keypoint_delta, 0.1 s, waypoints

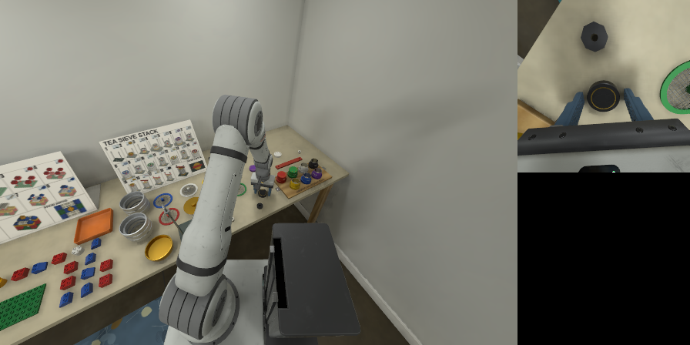R 20 724 558, 0 100 0, -98 0 21, 62. Base. Head -90 46. Camera 738, 0 72 70, 100 0 0

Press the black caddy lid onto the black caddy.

R501500500475499505522499495 B500500500 E505500
